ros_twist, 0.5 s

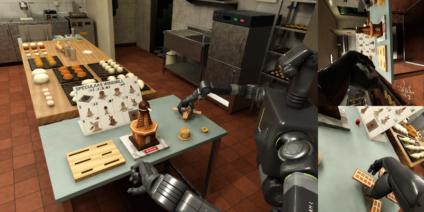R 435 -453 66, -1 0 -100, 100 0 -1, 44, tips 15 17 124, 24 76 125, 6 76 125, -10 41 66, -21 40 59. L 516 360 236, 73 -3 -68, -5 99 -9, 23, tips 15 -28 124, 24 -65 125, 6 -66 126, -10 -40 66, -21 -39 59. Base. Camera 336 836 812, 19 -86 -48, -97 -24 4

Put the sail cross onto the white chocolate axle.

right_twist: {linear: {x: 0.000, y: -0.001, z: -0.009}, angular: {x: 0.00, y: 0.00, z: 0.02}}
right_gripper: {position: 0.029}
right_thumb: {thumb_x: 0.000, thumb_y: 0.009, thumb_z: 0.000}
right_index: {index_x: 0.000, index_y: -0.015, index_z: 0.000}
right_middle: {middle_x: 0.000, middle_y: -0.015, middle_z: 0.000}
right_ring: {ring_x: 0.000, ring_y: 0.000, ring_z: 0.000}
right_little: {little_x: 0.000, little_y: 0.000, little_z: 0.000}
left_twist: {linear: {x: 0.000, y: 0.000, z: 0.000}, angular: {x: 0.00, y: 0.00, z: 0.00}}
left_gripper: {position: 0.023}
left_thumb: {thumb_x: 0.000, thumb_y: 0.000, thumb_z: 0.000}
left_index: {index_x: 0.000, index_y: 0.000, index_z: 0.000}
left_middle: {middle_x: 0.000, middle_y: 0.000, middle_z: 0.000}
left_ring: {ring_x: 0.000, ring_y: 0.000, ring_z: 0.000}
left_little: {little_x: 0.000, little_y: 0.000, little_z: 0.000}
cmd_vel: {linear: {x: 0.000, y: 0.000}, angular: {z: 0.000}}
